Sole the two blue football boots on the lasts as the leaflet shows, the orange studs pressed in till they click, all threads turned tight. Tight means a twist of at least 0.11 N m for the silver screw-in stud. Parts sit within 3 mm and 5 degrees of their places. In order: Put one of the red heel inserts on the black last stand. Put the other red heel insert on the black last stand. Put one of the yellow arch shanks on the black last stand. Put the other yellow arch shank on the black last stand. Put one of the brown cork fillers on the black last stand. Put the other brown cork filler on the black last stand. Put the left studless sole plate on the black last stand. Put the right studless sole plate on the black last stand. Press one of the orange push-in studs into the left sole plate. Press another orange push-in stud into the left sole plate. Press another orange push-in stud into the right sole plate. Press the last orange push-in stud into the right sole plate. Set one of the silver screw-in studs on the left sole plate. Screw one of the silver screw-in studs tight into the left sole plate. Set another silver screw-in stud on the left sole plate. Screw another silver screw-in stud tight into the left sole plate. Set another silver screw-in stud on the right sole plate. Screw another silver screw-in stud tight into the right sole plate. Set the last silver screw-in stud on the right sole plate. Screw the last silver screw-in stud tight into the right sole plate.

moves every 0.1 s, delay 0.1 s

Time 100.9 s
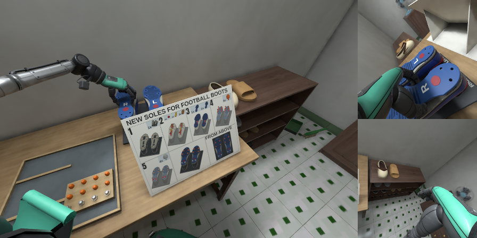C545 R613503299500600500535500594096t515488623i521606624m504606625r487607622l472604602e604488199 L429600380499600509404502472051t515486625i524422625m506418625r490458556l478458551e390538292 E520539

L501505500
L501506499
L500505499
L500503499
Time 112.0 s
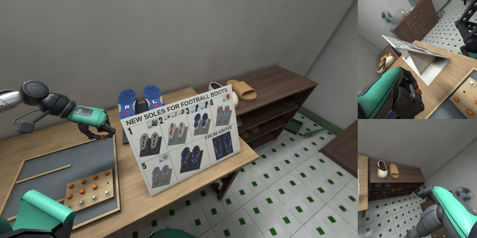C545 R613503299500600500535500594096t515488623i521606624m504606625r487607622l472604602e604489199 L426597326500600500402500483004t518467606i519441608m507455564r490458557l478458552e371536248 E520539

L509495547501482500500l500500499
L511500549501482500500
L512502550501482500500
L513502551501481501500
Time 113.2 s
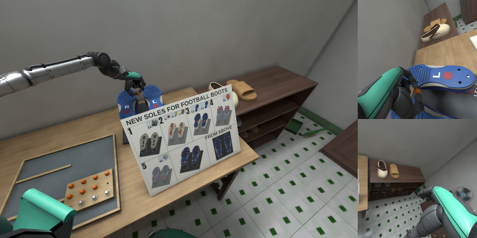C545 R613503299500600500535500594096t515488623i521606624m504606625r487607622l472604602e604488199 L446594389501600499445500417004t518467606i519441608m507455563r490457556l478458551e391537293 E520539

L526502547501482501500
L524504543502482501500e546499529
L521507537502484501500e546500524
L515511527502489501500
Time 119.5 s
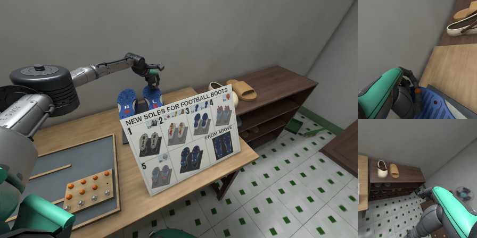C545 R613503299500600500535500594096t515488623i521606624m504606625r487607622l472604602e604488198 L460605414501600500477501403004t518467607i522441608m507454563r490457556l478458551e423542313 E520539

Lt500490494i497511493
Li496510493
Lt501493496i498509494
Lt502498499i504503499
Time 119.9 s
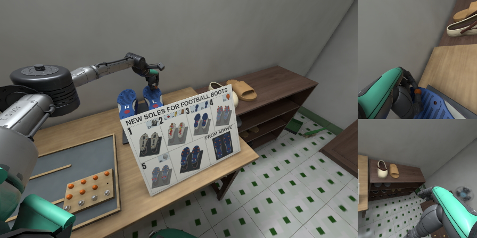C545 R613503299500600500535500594096t515488623i521606624m504606625r487607622l472604602e604488199 L460605414501600501476501403004t516467607i518441608m507454563r490457556l478458551e423542313 E520539

Lt502500500i506500500
L500498499t501501500i504499500
Lt500502500i502498500
Lt500503500i501497500
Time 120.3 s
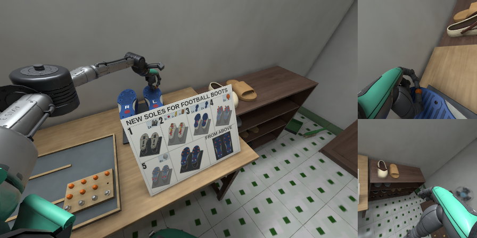C545 R613503299500600500535500594096t515488623i521606624m504606625r487607622l472604602e604488199 L460604415501600501477501403005t518468607i523441608m507454563r490457556l478458551e423542313 E520539

Lt500507501i499491500m500501505r500502503l501501504
Lt499505501i496492500m500501506r500501503l500501503
Lt499503499m500500506r500502506l501502506
Li496499499m500500506r500501503l500501503
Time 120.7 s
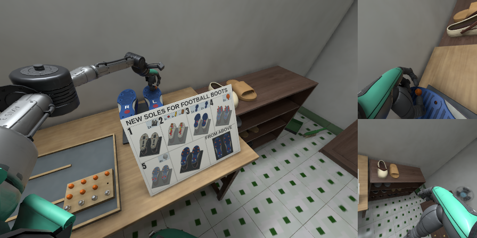C545 R613503299500600500535500594096t515488623i521606624m504606625r487607622l472604602e604488199 L460605414501600501477501403015t518474608i521432609m507455567r490458559l478460554e423542313 E520539

L500498499m500501505r500500502
L498491500i498501499m500501504r501502503l501500502
L495484498500501500500l501500502
L490484489500505500500i499500500r500501503e479489494
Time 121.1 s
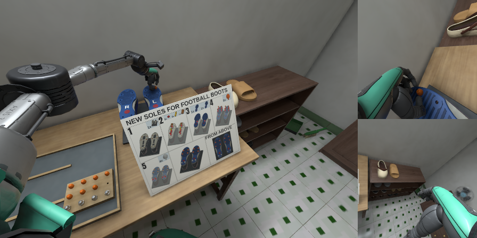C545 R613503299500600500535500594096t515488623i521606624m504606625r487607622l472604602e604488199 L460602414501600501476501403014t517474606i518433608m507456573r490460563l478461557e422541313 E520539

L484489478500510500500m500500501l500500502
L477494468500514500500r500499501
L474498462499517500500r500499501
L473500458499518500500
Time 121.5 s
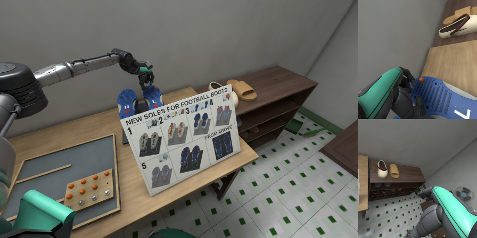C545 R613503299500600500535500594096t515488623i521606624m504606625r487607622l472604602e604488199 L452598404500600501461501408014t517474606i517433608m507456574r490460565l478461559e409538307 E520539

L474500457499518499500r500500501
L475500456499518499500
L477500457499518500500
L479500457499519500500
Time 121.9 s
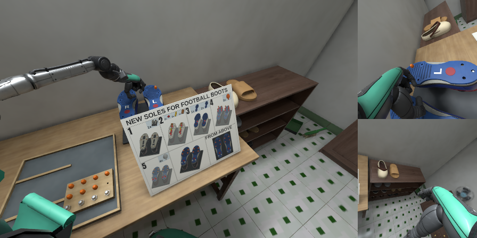C545 R613503299500600500535500594096t515488623i521606624m504606625r487607622l472604602e604488199 L441598386500600501439501421014t517474606i517433608m507456574r490460566l478461560e391538294 E520539

L480500456499519500500
L481501455499518499500
L482501455499518499500
L484500454499518500500
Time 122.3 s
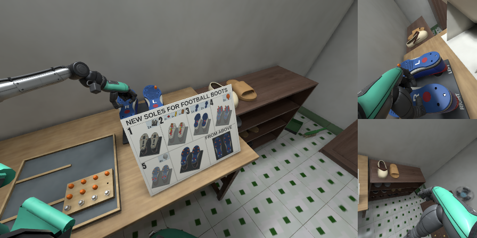C545 R613503299500600500535500594096t515488623i521606624m504606625r487607622l472604602e604488199 L433599367501600501420501440014t517474606i517433608m507456574r490460566l478461560e381538280 E520539

L485500454499519500500
L487502453498519500500e488498470
L488503453499518500500e490499470
L489508452499518500500e491501470
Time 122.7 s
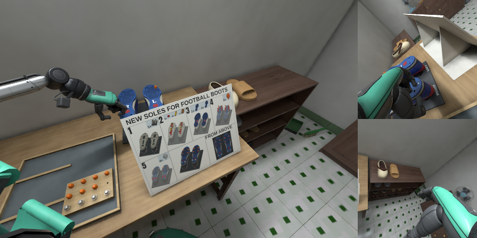C545 R613502299500600500535500594096t515488623i521606624m504606625r487607622l472604602e604488199 L427598348500600501407500463014t517474606i517433608m507456574r490460566l478461560e375535266 E520539

L491513452499518499500e494499473
L493521452499518499500
L494528453499517500500
L495531456499517500500
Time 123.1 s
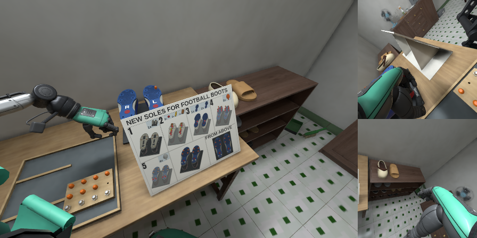C545 R613503299500600500535500594096t515488623i521606624m504606625r487607622l472604602e604488199 L423606328500600502401501489014t517474606i517433608m507456574r490460566l478461560e372535254 E520539

L496532458499516500500
L497531463499514500500
L497529470499511500500
L498526481499507500500
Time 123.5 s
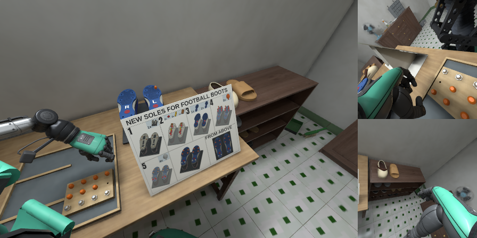C545 R613503299500600500535500594096t515488623i521606624m504606625r487607622l472604602e604488199 L422620311500600501401500511014t517474606i517433608m507456574r490460566l478461560e371534248 E520539

L499522492
L500513498
hold
hold
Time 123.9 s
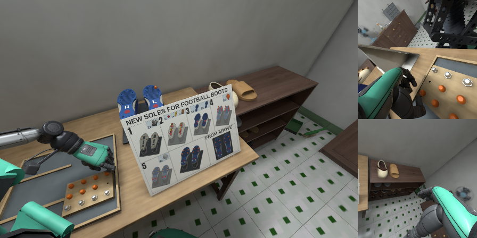C545 R613503299500600500535500594096t515488623i521606624m504606625r487607622l472604602e604488199 L421628307500600500401500515014t517474606i517433608m507456574r490460566l478461560e371535249 E520539

hold
hold
hold
L501500500
hold
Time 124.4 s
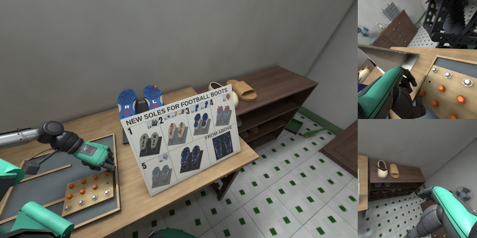C545 R613503299500600500535500594096t515488623i521606624m504606625r487607622l472604602e604488199 L421627307500600500401500515014t517474606i517433608m507456574r490460566l478461560e371535250 E520539

hold
hold
L500508500
L501516500
L501516500
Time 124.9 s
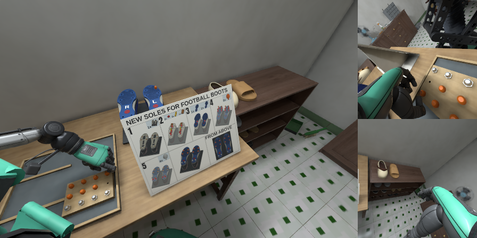C545 R613503299500600500535500594096t515488623i521606624m504606625r487607622l472604602e604488199 L421629307500600500401500515014t517474606i517433608m507456574r490460566l478461560e371535251 E520539

L500510499
L499505499
hold
hold
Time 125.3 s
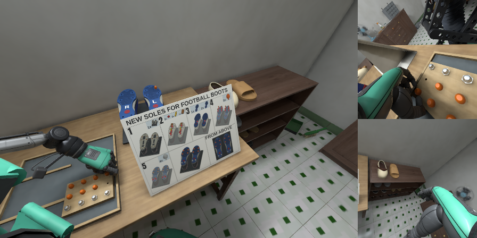C545 R613503299500600500535500594096t515488623i521606624m504606625r487607622l472604602e604488199 L422634307500600500401500515014t517474606i517433608m507456574r490460566l478461560e372536253 E520539

Lt500497500i500503500
Lt500495500i500505500
hold
Li500505500
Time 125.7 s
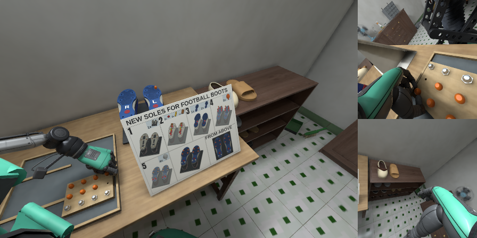C545 R613503299500600500535500594096t515488623i521606624m504606625r487607622l472604602e604488199 L422634307500600500401500515009t517470606i518436608m507456574r490460566l478461560e372536253 E520539

Li500505500
Lt500499500i500505500
Lt501498500i501505500
Lt501500500i500501499
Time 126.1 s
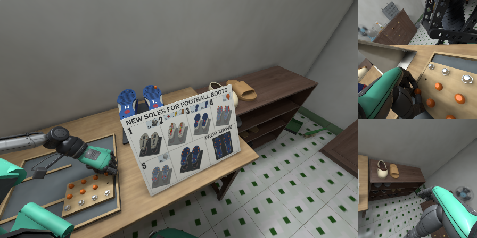C545 R613503299500600500535500594096t515488623i521606624m504606625r487607622l472604602e604488199 L422634307500600500401500515005t517469606i518440608m507456574r490460566l478461560e372536253 E520539

L500500500t501498499i501503498m500500498r500500498l501500499
Lt500495497i501505496m500500497r500500497l501500497
L500499500i501505497m500500497
L500495500t500494497i501507497m500500497r500500497e499502494
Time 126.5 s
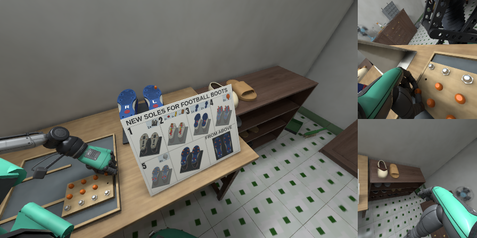C545 R613503299500600500535500594096t515488623i521606624m504606625r487607622l472604602e604488199 L422634307500600500401500515004t518467606i518441608m507456572r490460564l479461558e372536253 E520539

L500491500t500495498m500500497r500500497l501500498
L500488500m500500497l501500498
L500486500m500500497r500500497l500500498
L500481501m500500497r500500497l500500498
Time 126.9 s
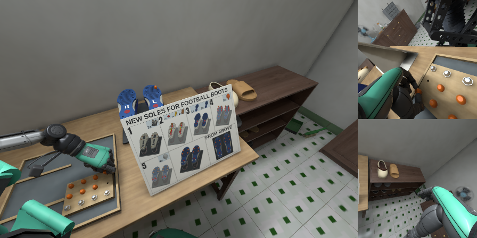C545 R613503299500600500535500594096t515488623i521606624m504606625r487607622l472604602e604488199 L422630307500600500401500515004t518467606i518441608m507456568r491460561l479461555e371536251 E520539

L501475504
L502473512500497500500m500500497r500499498l500499498
L504472522500494500500
L505469532500492500500
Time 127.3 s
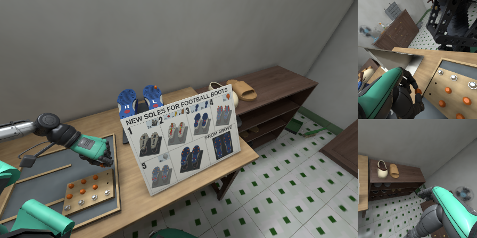C545 R613503299500600500535500594096t515488623i521606624m504606625r487607622l472604602e604488199 L422619311500600501401500512004t518467606i518441608m507456565r491460558l479460553e371534248 E520539

L506466538500490500500m500499498r499499499l500499499
L506465541500489500500
L507465542500489500500
L509469545500489500500r500499499l500499499
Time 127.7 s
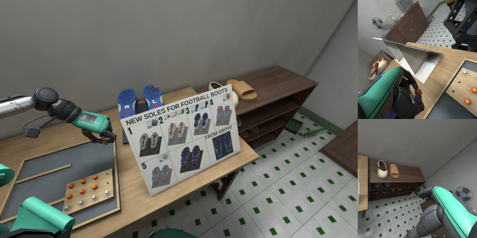C545 R613503299500600500535500594096t515488623i521606624m504606625r487607622l472604602e604488199 L425604327500600500400500497004t518467606i518441608m507455563r490459557l478459552e372535253 E520539

L512476548500488500500
L515485550500487500500
L517493551501486500500
L520498551501486500500
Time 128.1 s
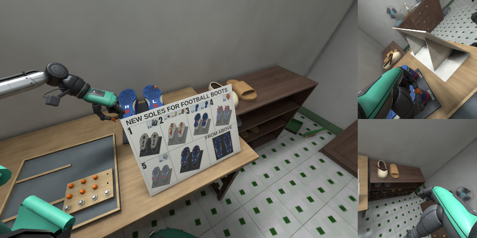C545 R613503299500600500535500594096t515488623i521606624m504606625r487607622l472604602e604488199 L430595348501600500402501479004t518467606i518441608m507455563r490458556l478458551e375536267 E520539

L522500551501485501500
L524501550501485501500e522500539
L526501549501485500500e525500537
L528499548502486500500e528500536
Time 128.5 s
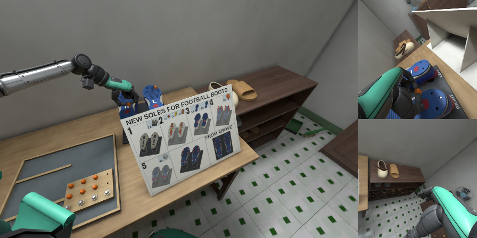C545 R613503299500600500535500594096t515488623i521606624m504606625r487607622l472604602e604488199 L440595369501600499409500458004t518467606i518441608m507455563r490458556l478458551e383537284 E520539

L530502546501486501500
L532500545501485501500
L533502544501486501500
L532503541502486501500
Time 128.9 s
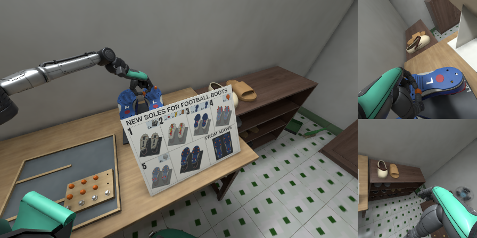C545 R613503299500600500535500594096t515488623i521606624m504606625r487607622l472604602e604489199 L453595389501600499420500440004t518467606i518441608m507455563r490458556l478458551e397538299 E520539

L530506536502487501500
L522511526502491500500e531502517
L513515516501496500500
L505511507501498501500
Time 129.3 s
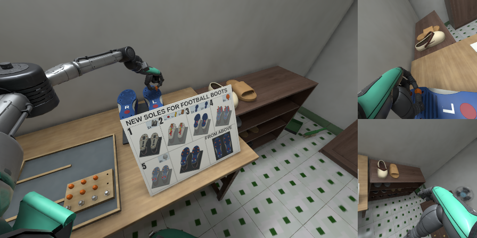C545 R613503299500600500535500594096t515488623i521606624m504606625r487607622l472604602e604488199 L464598403501600500430501428004t518467606i518441608m507455563r490458556l478458551e413539309 E520539

L501505502
hold
hold
hold
hold
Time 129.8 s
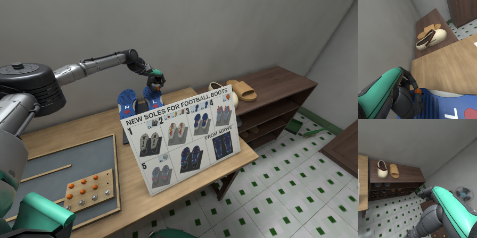C545 R613503299500600500535500594096t515488623i521606624m504606625r487607622l472604602e604489199 L465600404500600500431500428004t518467606i518441608m507455563r490458556l478458551e416540311 E520539

hold
L499500500
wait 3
L500502500
L499505500
L499506500
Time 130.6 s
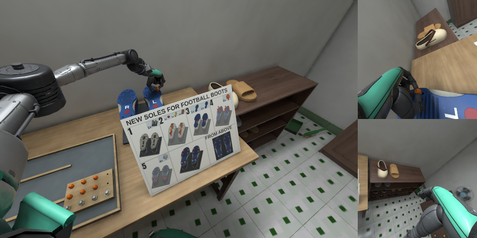C545 R613503299500600500535500594096t515488623i521606624m504606625r487607622l472604602e604489199 L465601404500600500431500428004t518467606i518441608m507455563r490458556l478458551e416540311 E520539

L500505500
hold
hold
hold
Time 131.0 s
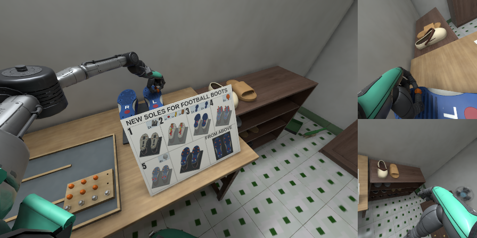C545 R613503299500600500535500594096t515488623i521606624m504606625r487607622l472604602e604489199 L465603404500600500431500428004t518467606i518441608m507455563r490458556l478458551e417541311 E520539

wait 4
L500501500
L500503499
L501504499
L500504500
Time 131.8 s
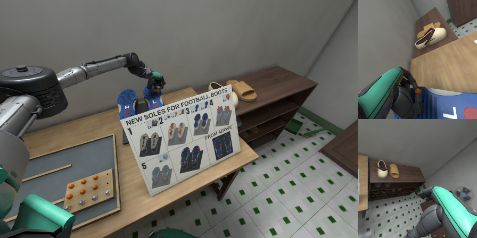C545 R613503299500600500535500594096t515488623i521606624m504606625r487607622l472604602e604489199 L465604404500600500431500428004t518467606i518441608m507455563r490458556l478458551e417542311 E520539

L500503500
hold
hold
hold
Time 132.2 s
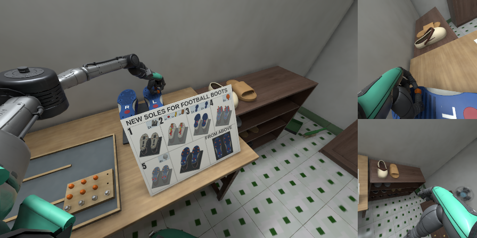C545 R613503299500600500535500594096t515488623i521606624m504606625r487607622l472604602e604489199 L465605404500600500431500428004t518467606i518441608m507455563r490458556l478458551e417542311 E520539

L500501500t500490495i503512493m500500501r500499501l500501501
L500503500t501483490i504518488
L500505500t501480489i504520486r500499500
L500506499t503480488i502521485l501500500
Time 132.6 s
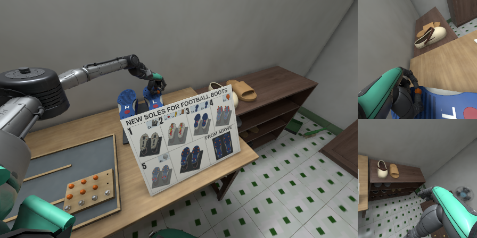C545 R613503299500600500535500594096t515488623i521606624m504606625r487607622l472604602e604489199 L465605404500600500431501428004t516467606i520441608m507455563r490457557l478459552e417542311 E520539

L499509500m500500499l501499499
L499512500
L499513500
L499513500
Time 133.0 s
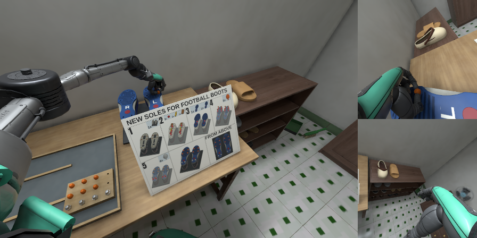C545 R613503299500600500535500594096t515488623i521606624m504606625r487607622l472604602e604489200 L465606405501600501431502428004t516467606i519441608m507455563r490457557l479458551e418543312 E520539

L499514500
L499513500t504481489i504520487r499500499
L499510500t504483491i503518489
L499505501t504485492i503517490
L500502501t504486493i503516491
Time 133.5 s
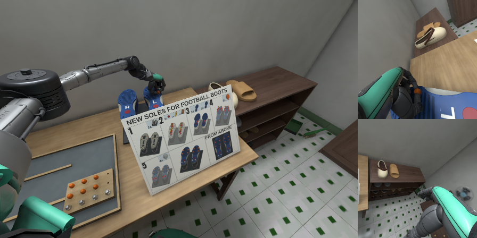C545 R613503299500600500535500594096t515488623i521606624m504606625r487607622l472604602e604489200 L465606405501600501431501428004t516467606i519441608m507455563r490457556l478458551e417543312 E520539

L500499500i502515492
L500497500t503487494i503514493
L500497500t502488494i502513493
Lt502489494i501512493
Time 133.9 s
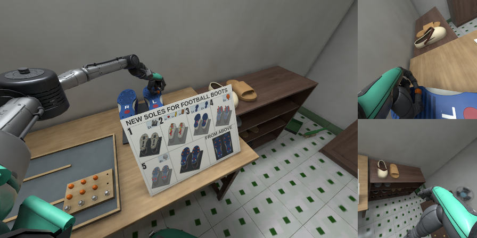C545 R613503299500600500535500594096t515488623i521606624m504606625r487607622l472604602e604488199 L465605404500600500431500428004t516467607i518442609m507455563r489457556l478458551e417543311 E520539

L500497500t502491495i502510494
Lt501492495i499509494
Lt501493496i500508495
Lt501495497i501506497
